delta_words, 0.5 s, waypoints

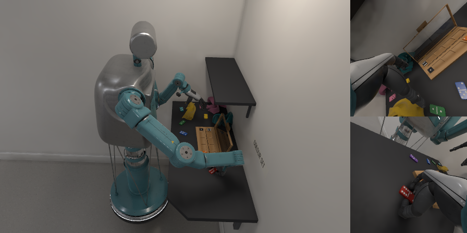R 235 965 753, 0 100 0, -59 0 81, 22, tips 16 21 106, 17 73 107, 6 44 74. L 143 813 1135, 0 100 0, -100 0 2, 96, tips 15 12 123, 21 -106 124, 4 -106 125. Base. Camera 961, 2 61 79, 100 -3 0

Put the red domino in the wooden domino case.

R right 0 tipaway 0 close 7t501505500i500493500m499500500 L right 0 B500500500
